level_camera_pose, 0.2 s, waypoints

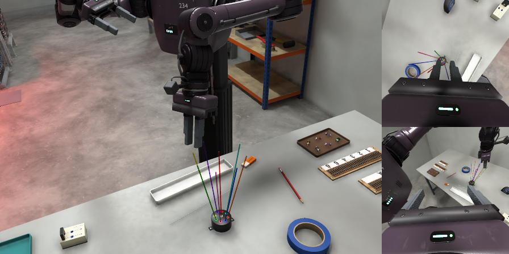R -238 295 1068, 83 48 -29, -34 2 -94, 110. L -29 490 675, -10 94 -32, -73 15 66, 22. Camera 793, -4 55 83, 100 7 0
R440574517583548471466502406110 L493622419490594468427515566022

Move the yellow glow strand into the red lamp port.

R440574517582548471466501406110 L491631419493594467427518566022
